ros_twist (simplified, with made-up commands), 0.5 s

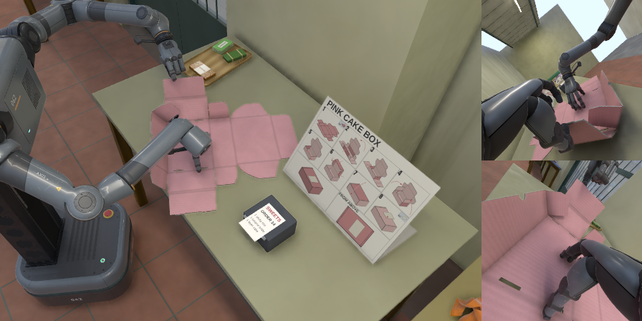R 605 -31 15, 3 3 -100, 5 100 3, 96, tips 16 -11 122, 29 102 125, 6 103 123, -18 103 121. L 540 218 154, 18 -43 -88, -31 83 -47, 27, tips 18 -17 107, 27 -77 109, 6 -44 75, -13 -40 67. Base. Camera 656 -959 1107, 7 63 -77, 99 -10 0

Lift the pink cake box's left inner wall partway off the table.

right_twist: {linear: {x: 0.001, y: 0.000, z: 0.000}, angular: {x: 0.00, y: 0.00, z: 0.00}}
right_gripper: {position: 0.094}
right_thumb: {thumb_x: 0.000, thumb_y: 0.000, thumb_z: 0.000}
right_index: {index_x: 0.000, index_y: 0.000, index_z: 0.000}
right_middle: {middle_x: 0.000, middle_y: 0.000, middle_z: 0.000}
right_ring: {ring_x: 0.000, ring_y: 0.000, ring_z: 0.000}
left_twist: {linear: {x: -0.007, y: -0.034, z: 0.017}, angular: {x: -0.16, y: -0.05, z: 0.00}}
left_gripper: {position: 0.028}
left_thumb: {thumb_x: 0.000, thumb_y: 0.000, thumb_z: 0.000}
left_index: {index_x: 0.000, index_y: 0.000, index_z: 0.000}
left_middle: {middle_x: 0.000, middle_y: 0.000, middle_z: 0.000}
left_ring: {ring_x: 0.000, ring_y: 0.000, ring_z: 0.000}
cmd_vel: {linear: {x: 0.000, y: 0.000}, angular: {z: 0.000}}
